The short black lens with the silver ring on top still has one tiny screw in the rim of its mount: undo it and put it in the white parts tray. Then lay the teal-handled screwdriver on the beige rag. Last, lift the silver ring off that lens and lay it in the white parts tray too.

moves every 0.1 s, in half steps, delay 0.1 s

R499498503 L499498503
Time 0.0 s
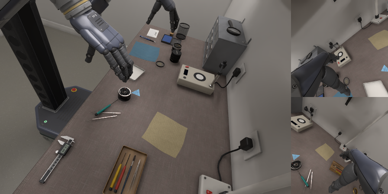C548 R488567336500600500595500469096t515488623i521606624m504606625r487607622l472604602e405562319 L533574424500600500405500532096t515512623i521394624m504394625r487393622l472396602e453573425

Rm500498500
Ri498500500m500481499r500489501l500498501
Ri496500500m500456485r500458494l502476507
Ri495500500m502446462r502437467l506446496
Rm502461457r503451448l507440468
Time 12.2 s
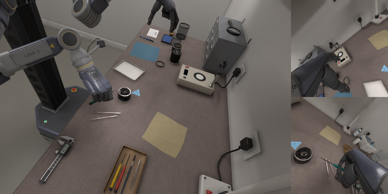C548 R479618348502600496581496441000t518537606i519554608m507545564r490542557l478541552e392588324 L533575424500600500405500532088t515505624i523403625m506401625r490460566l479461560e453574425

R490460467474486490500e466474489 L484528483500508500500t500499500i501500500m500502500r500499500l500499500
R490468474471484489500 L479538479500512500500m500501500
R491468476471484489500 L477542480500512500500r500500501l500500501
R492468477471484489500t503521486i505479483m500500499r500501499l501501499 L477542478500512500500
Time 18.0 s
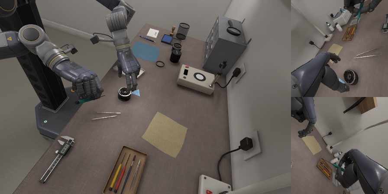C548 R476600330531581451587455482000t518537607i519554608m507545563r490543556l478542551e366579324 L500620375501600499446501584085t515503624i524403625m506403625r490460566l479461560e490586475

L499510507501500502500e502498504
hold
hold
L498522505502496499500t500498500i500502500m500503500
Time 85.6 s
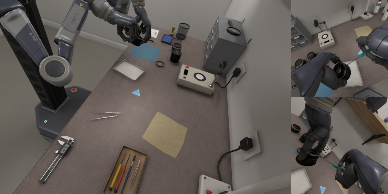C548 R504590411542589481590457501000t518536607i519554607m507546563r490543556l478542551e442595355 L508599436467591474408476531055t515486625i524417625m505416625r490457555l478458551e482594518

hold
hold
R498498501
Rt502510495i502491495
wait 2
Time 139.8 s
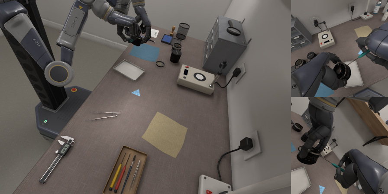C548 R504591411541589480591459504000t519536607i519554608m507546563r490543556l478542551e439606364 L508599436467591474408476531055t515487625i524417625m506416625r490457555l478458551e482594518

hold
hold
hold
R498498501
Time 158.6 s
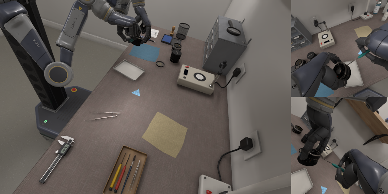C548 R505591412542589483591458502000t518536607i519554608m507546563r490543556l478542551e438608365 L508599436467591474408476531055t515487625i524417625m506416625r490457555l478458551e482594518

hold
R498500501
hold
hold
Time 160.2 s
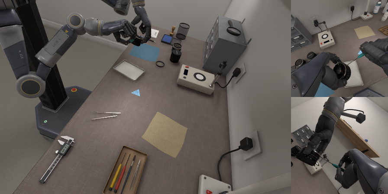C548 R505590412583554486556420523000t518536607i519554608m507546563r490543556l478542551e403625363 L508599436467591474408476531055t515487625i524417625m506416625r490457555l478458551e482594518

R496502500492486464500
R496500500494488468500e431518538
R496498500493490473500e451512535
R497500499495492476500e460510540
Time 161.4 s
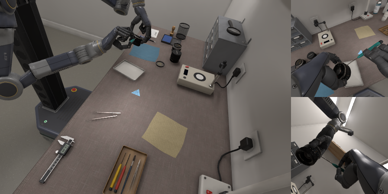C548 R505590412600505500505409540000t518536607i519554608m507546563r490543556l478542551e393621352 L508599437467591474408476531055t516487625i524417625m506416625r490457555l478458551e482594518

R496500501492486464500
R498500501492486464500
R498500501492488464500
R498498501494492474500
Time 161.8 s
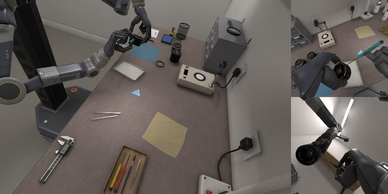C548 R505589413597479511476414545000t518536607i519554608m507546563r490543556l478542551e404612343 L508600436467591474408476531055t516487625i524417625m506416625r490457555l478458551e482594518

R499496503497496488500
hold
R496498501
Lt503458487
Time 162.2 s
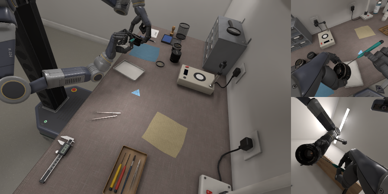C548 R505589413596474513471416545000t518536607i519554608m507546563r490543556l478542551e407611342 L508599437467591474408476531055t516487625i524417625m506416625r490457555l478458551e482594518

hold
hold
R497498499
R497496497
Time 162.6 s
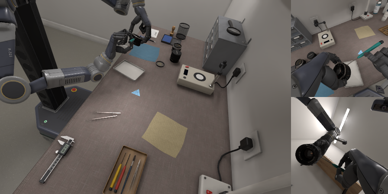C548 R505589413596474513471416545000t518536607i519554608m507546563r490543556l478542551e406611342 L508599436467591474408476531055t515487625i524417625m506416625r490457555l478458551e482594518

R498496494
R498496494501502502500e491506504
R498494494506510519500
R497494499509514538500
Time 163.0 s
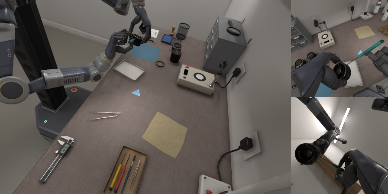C548 R505589412598480510478413544000t518536607i519554608m507546563r490543556l478542551e403612343 L508599436467591474408476531055t515486625i524417625m506416625r490457555l478458551e482594518

R494494502508512536500
R496496500506510526500
R497498499506508519500t500506497
R498498501506506519500
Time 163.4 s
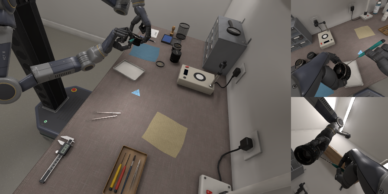C548 R505589411600502501501409541000t518536607i519554608m507546563r490543556l478542551e394619349 L508599436467591474408476531055t515486625i524417625m506416625r490457555l478458551e482594518

R500498500506506519500
R497498499504508520500
R497498499504508520500e471536572
R497502499504508520500e473532584
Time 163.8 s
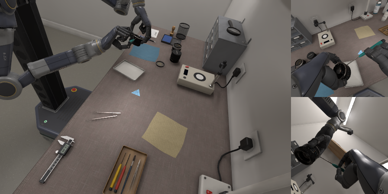C548 R505589411598518496518409537000t517536607i519554608m507546563r490543556l478542551e387626363 L508599436467591474408476531055t515486625i524417625m506416625r490457555l478458551e482594518

R497496499505506517500e477528589
R497490499505506513500e494518561
R496494501503506514500e505506524
R498500501501504514500
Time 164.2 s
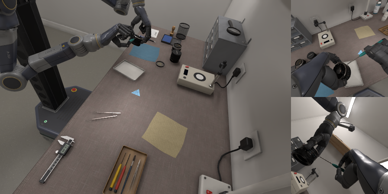C548 R505589411595529492530410532000t517536607i519554608m507546563r490543556l478542551e384630375 L508599437467591474408476531055t515486625i524417625m506416625r490457555l478458551e482594518

R498502501501504514500e523496478
R498500501503506514500
R498498501504506516500
R498500501504506516500
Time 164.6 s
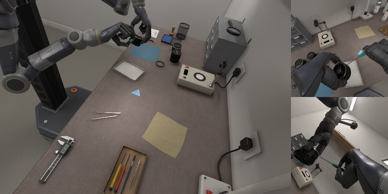C548 R505589411591540490541414529000t517536607i519554608m507546563r490543556l478542551e390629371 L508599436467591474408476531055t515486625i524417625m506416625r490457555l478458551e482594518

R497498499503506514500
R497498499503504514500
R498498501501504514500
R498498501503506514500e543484472
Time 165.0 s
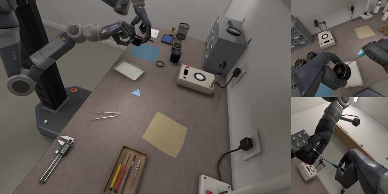C548 R505590411585550488552418526000t517536607i519554608m507546563r490543556l478542551e397628367 L508599436467591474408476531055t515486625i524417625m506416625r490457555l478458551e482594518

R498498501503506514500
R501498497505510524500e571474474
R501498497510516541500
R503496501512518551500
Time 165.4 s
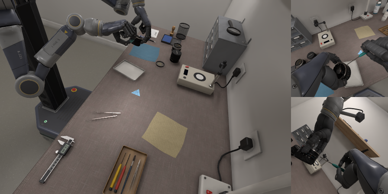C548 R505590410572567484569430517000t517536607i519554608m507546563r490543556l478542551e414621362 L508599436467591474408476531055t515486625i524417625m506416625r490457555l478458551e482594518

R501496502512518551500
R501498502510518548500
R498498501508514536500
R496498501
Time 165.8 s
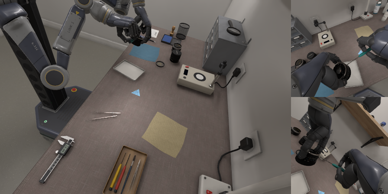C548 R505591411544588483590456503000t517536607i519554608m507546563r490543556l478542551e436610366 L508599437467591474408476531055t515486625i524417625m506416625r490457555l478458551e482594518

R496500501
R498500501500500500500
R498500501
R498500501
hold
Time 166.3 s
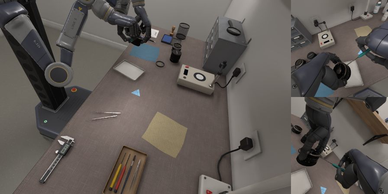C548 R505591411542589483591458502000t517536607i519554608m507546563r490543556l478542551e437609366 L508599436467591474408476531055t515486625i524417625m506416625r490457555l478458551e482594518

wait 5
R498500501
hold
R497500503
hold
hold
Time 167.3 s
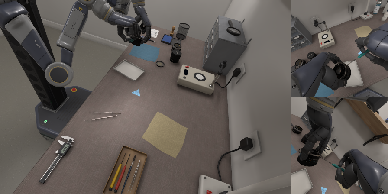C548 R505591412542589483591458502000t517536607i519554608m507546563r490543556l478542551e437609367 L508599436467591474408476531055t515487625i524417625m506416625r490457555l478458551e482594518

R498498501
hold
hold
hold
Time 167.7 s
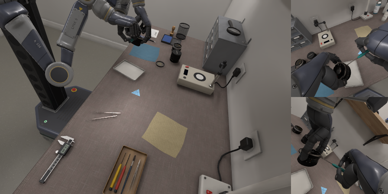C548 R505591412542589483591458502000t517536607i519554607m507546563r490543556l478542551e437609367 L508599437467591474408476531055t515486625i524417625m506416625r490457555l478458551e482594518

hold
Re493512516
Re488528539
Re482536552
Re481532555
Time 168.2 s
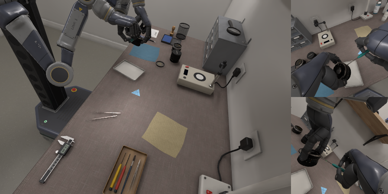C548 R505591412542589483591458502000t517536607i519554607m507546563r490543556l478542551e435614374 L508600436467591474408476531055t515487625i524417625m506416625r490457555l478458551e482595518

Re481528555
Re480524553
Re482520552
Re483516550
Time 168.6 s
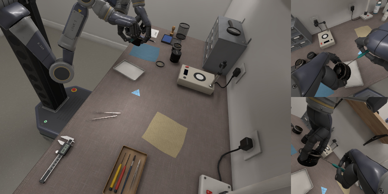C548 R505591412542589483591458503000t517536607i519554607m507546563r490543556l478542551e431620386 L508599437467591474408476531055t515486625i524417625m506416625r490457555l478458551e482594518

Re483514550
Re483512550
Re484508547
Re484506545
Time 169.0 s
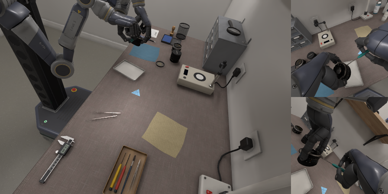C548 R505591412542589483591458503000t517536607i519554607m507546563r490543556l478542551e427622397 L508599437467591474408476531055t515486625i524417625m506416625r490457555l478458551e482594518

Re484504545
R498498501499500498500e482504542
R496500501497496486500e464516517
R496500500493490473500
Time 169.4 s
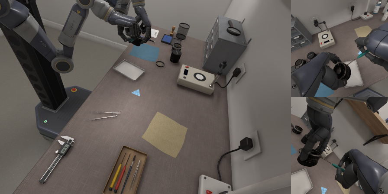C548 R505591412544588483590456503000t517536607i519554607m507546563r490543556l478542551e421624404 L508599437467591474408476531055t515486625i524417625m506416625r490457555l478458551e482594518

R495500498492488464500
R493500499492488464500
R494500500492486464500
R496500501492486464500
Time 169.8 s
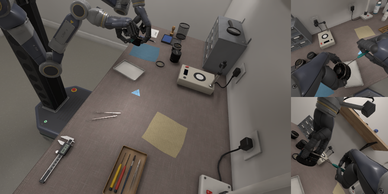C548 R505590412566573483575436514000t517536607i519554607m507546563r490543556l478542551e405631397 L508599436467591474408476531055t515486625i524417625m506416625r490457555l478458551e482594518

R496502500492488464500
R496502500492488464500
R496502500492486464500
R496500500491486462500
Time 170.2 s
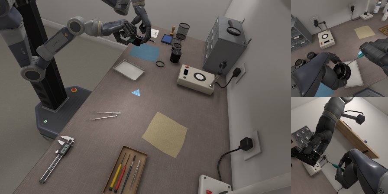C548 R505590412584552487554419525000t517536607i519554607m507546563r490543556l478542551e388632392 L508599437467591474408476531055t515486625i524417625m506416625r490457555l478458551e482594518

R496500500491488462500
R498502501492488464500
R497500499493488466500
R497500499492488469500
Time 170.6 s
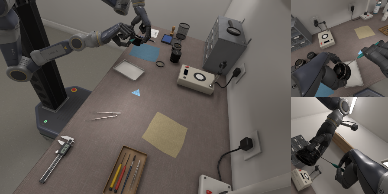C548 R505590412596527493528410534000t517536607i519554607m507546563r490543556l478542551e380632391 L508599437467591474408476531055t515486625i524417625m506416625r490457555l478458551e482594518

R498500501491488467500
R496500501492486464500
R496500500492486464500
R497502499492488464500
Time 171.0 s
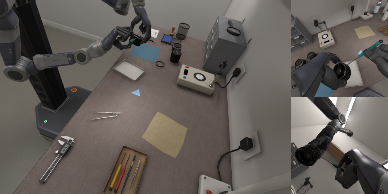C548 R505589413600502502501409541000t517536607i519554607m507546563r490543556l478542551e381632391 L508599437467591474408476531055t515486625i524417625m506416625r490457555l478458551e482594518

R498500501492488464500
R498500501490488465500
R498500501494490474500
R498498501497494488500
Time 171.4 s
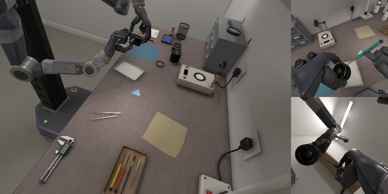C548 R505589413597477511474415545000t517536607i519554608m507546563r490543556l478542551e388632393 L508599437467591474408476531055t515486625i524417625m506416625r490457555l478458551e482594518

R496498501
hold
hold
hold
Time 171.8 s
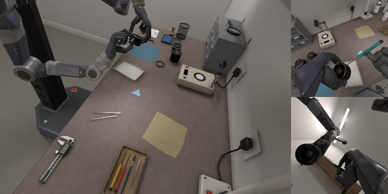C548 R505589413596474513471416545000t517536607i519554608m507546563r490543556l478542551e389632393 L508599437467591474408476531055t515486625i524417625m506416625r490457555l478458551e482594518

hold
hold
R497498499
hold
Re504500509
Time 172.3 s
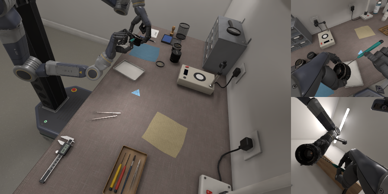C548 R505589413596474513471415545000t517536607i519554608m507546563r490543556l478542551e389632393 L508599437467591474408476531055t515486625i524417625m506416625r490457555l478458551e482595518

hold
hold
hold
R497498497
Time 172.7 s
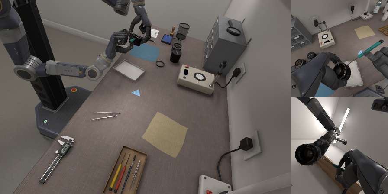C548 R505589413596474513471416545000t517536607i519554607m507546563r490543556l478542551e389632394 L508599437467591474408476531055t515486625i524417625m506416625r490457555l478458551e482594518

R498496494
R498496494501502502500
R496494495506508519500
R497494497509516539500
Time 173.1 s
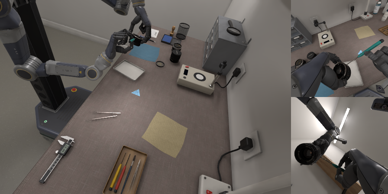C548 R505588412597477512474414545000t517536607i519554607m507546563r490543556l478542551e386632393 L508599436467591474408476531055t515486625i524417625m506416625r490457555l478458551e482594518

R496492500513520553500
R496494501515522559500
R498494501515522559500
R500496500516522561500
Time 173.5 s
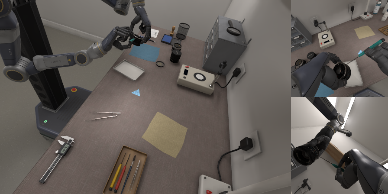C548 R505589411599517497517409537000t517536607i519554607m507546563r490543556l478542551e380632389 L508599436467591474408476531055t515486625i524417625m506416625r490457555l478458551e482594518

R501496497514522561500e556504538
R501498502513522564500
R501500502517524569500
R501500502517524569500
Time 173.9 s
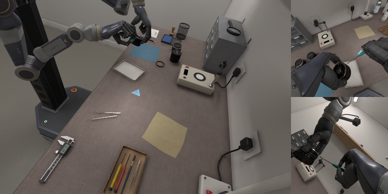C548 R505589411579559485561424521000t517536607i519554607m507546563r490543556l478542551e397631404 L508599436467591474408476531055t515486625i524417625m506416625r490457555l478458551e482594518

R500500500514522561500 Lt505458487
R499500498512518551500
R499500498507512534500
hold
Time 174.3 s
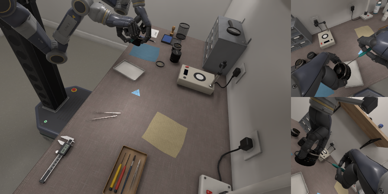C548 R505590411546587483589454504000t517536607i519554607m507546563r490543556l478542551e417620423 L508599437467591474408476531055t517487625i524417625m506416625r490457555l478458551e482594518

R496500501
R497500503500500500500
hold
hold
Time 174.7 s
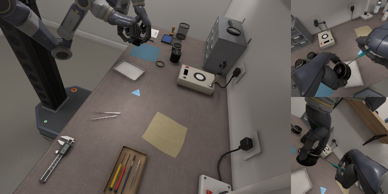C548 R505591411543589483590457503000t517536607i519554607m507546563r490543556l478542551e417620423 L508599436467591474408476531055t517487625i524417625m506416625r490457555l478458551e482594518

hold
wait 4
Ri501494497 Lt502458487
R497500499
hold
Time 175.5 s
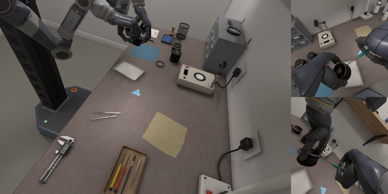C548 R505591411543589483590457503000t517536607i519554608m507546563r490543556l478542551e417620423 L508599437467591474408476531055t516486625i524417625m506416625r490457555l478458551e482594518

R496500501
hold
hold
hold
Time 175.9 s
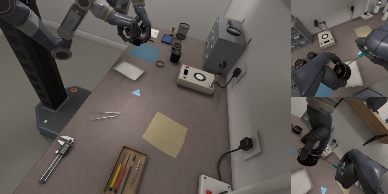C548 R505591412543589483590457503000t517536607i519554608m507546563r490543556l478542551e417620423 L508599437467591474408476531055t516486625i524417625m506416625r490457555l478458551e482594518

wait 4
R497498497
R497496493
R497496493
hold
hold
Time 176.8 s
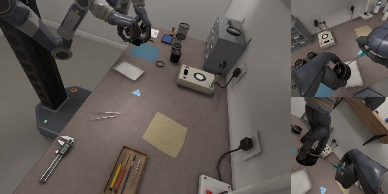C548 R505591411543589483590457503000t517536607i519554608m507546563r490543556l478542551e417620423 L508599437467591474408476531055t516486625i524417625m506416625r490457555l478458551e482594518

hold
R498500501
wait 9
R496496501
hold
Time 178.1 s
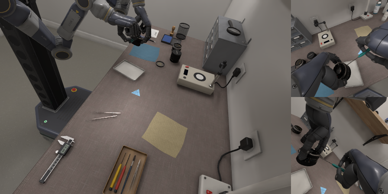C548 R505591411543589483590457503000t517536607i519554608m507546563r490543556l478542551e417620423 L508599437467591474408476531055t516486625i524417625m506416625r490457555l478458551e482594518

hold
R498500501
hold
hold
hold
